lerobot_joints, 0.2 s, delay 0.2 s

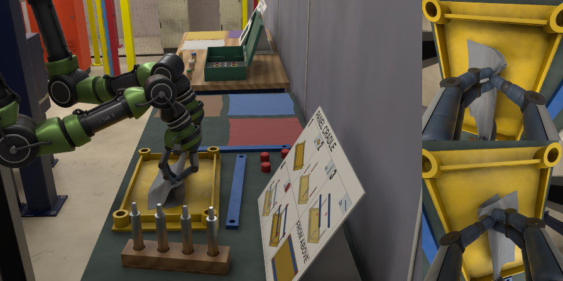R joints -19 5 104 -8 -82 -164, 490 -91 91, -21 -1 -98, -98 -3 21, 0, tips 0 -5 142, 12 7 144, -12 6 144. L joints -18 4 105 -9 -82 -161, 485 96 91, -20 -1 -98, 98 2 -20, 0, tips 0 6 142, 12 -8 144, -12 -5 144. Torso joints 717. Base. Camera 667 -1168 668, -7 91 -40, 100 6 -4
{"right_j1.pos": -18.6, "right_j2.pos": 5.0, "right_j3.pos": 104.0, "right_j4.pos": -7.9, "right_j5.pos": -81.9, "right_j6.pos": -164.1, "right_grip.pos": 0, "right_thumb_x.pos": 0.0, "right_thumb_y.pos": -5.0, "right_thumb_z.pos": 141.6, "right_index_x.pos": 11.5, "right_index_y.pos": 6.7, "right_index_z.pos": 143.6, "right_middle_x.pos": -11.5, "right_middle_y.pos": 6.0, "right_middle_z.pos": 143.7, "left_j1.pos": -18.3, "left_j2.pos": 3.9, "left_j3.pos": 105.4, "left_j4.pos": -9.3, "left_j5.pos": -82.3, "left_j6.pos": -161.2, "left_grip.pos": 0, "left_thumb_x.pos": 0.0, "left_thumb_y.pos": 5.7, "left_thumb_z.pos": 142.2, "left_index_x.pos": 11.5, "left_index_y.pos": -7.6, "left_index_z.pos": 144.5, "left_middle_x.pos": -11.5, "left_middle_y.pos": -4.6, "left_middle_z.pos": 144.0, "t1.pos": 716.8, "forward.pos": 0.0, "left.pos": 0.0, "turn_left.pos": 0.0}

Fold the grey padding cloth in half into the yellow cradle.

{"right_j1.pos": -17.0, "right_j2.pos": 10.5, "right_j3.pos": 93.5, "right_j4.pos": -6.6, "right_j5.pos": -80.0, "right_j6.pos": -164.8, "right_grip.pos": 0, "right_thumb_x.pos": 0.0, "right_thumb_y.pos": 10.5, "right_thumb_z.pos": 132.7, "right_index_x.pos": 11.5, "right_index_y.pos": -5.2, "right_index_z.pos": 138.8, "right_middle_x.pos": -11.5, "right_middle_y.pos": -6.3, "right_middle_z.pos": 137.9, "left_j1.pos": -16.5, "left_j2.pos": 9.0, "left_j3.pos": 95.4, "left_j4.pos": -7.7, "left_j5.pos": -80.3, "left_j6.pos": -162.3, "left_grip.pos": 0, "left_thumb_x.pos": 0.0, "left_thumb_y.pos": -10.8, "left_thumb_z.pos": 133.0, "left_index_x.pos": 11.5, "left_index_y.pos": 6.2, "left_index_z.pos": 138.1, "left_middle_x.pos": -11.5, "left_middle_y.pos": 7.2, "left_middle_z.pos": 138.1, "t1.pos": 716.8, "forward.pos": 0.0, "left.pos": 0.0, "turn_left.pos": 0.0}
